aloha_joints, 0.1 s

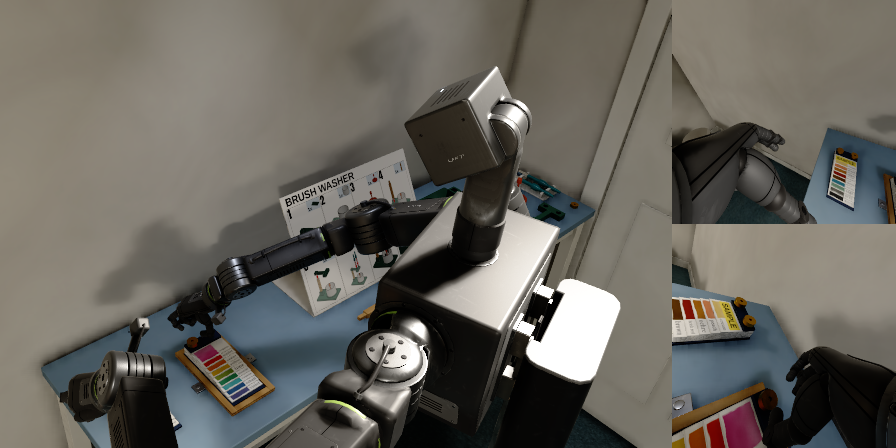R joints 57 18 -86 62 34 -41 50, 617 -54 72, 1 0 -100, 96 26 1, 23, tips 14 14 90, 13 64 91, 5 36 62, -9 34 56, -18 33 50. L joints 91 90 -99 129 -118 49 -85, 461 303 331, 17 -56 -81, -84 -51 18, 81, tips 12 11 103, 20 -89 104, 5 -90 106, -8 -34 55, -18 -33 50. Torso joints 863. Base. Camera -125 761 1157, 37 -72 -58, -86 -51 8
[1.587, 1.577, -1.721, 2.250, -2.058, 0.848, -1.490, 1.00, 0.012, 0.011, 0.103, 0.020, -0.089, 0.104, 0.005, -0.090, 0.106, -0.008, -0.034, 0.055, -0.018, -0.033, 0.050, 0.989, 0.310, -1.494, 1.087, 0.597, -0.722, 0.872, 0.28, 0.014, 0.014, 0.090, 0.013, 0.064, 0.091, 0.005, 0.036, 0.062, -0.009, 0.034, 0.056, -0.018, 0.033, 0.050, 0.863, 0.000, 0.000, 0.000]

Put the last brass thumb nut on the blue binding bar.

[1.587, 1.577, -1.721, 2.249, -2.058, 0.848, -1.490, 1.00, 0.012, 0.010, 0.103, 0.020, -0.089, 0.105, 0.005, -0.090, 0.106, -0.008, -0.034, 0.055, -0.018, -0.033, 0.050, 1.017, 0.345, -1.480, 1.170, 0.615, -0.784, 0.872, 0.28, 0.013, 0.014, 0.090, 0.013, 0.064, 0.091, 0.005, 0.036, 0.062, -0.008, 0.034, 0.055, -0.018, 0.033, 0.050, 0.863, 0.000, 0.000, 0.000]
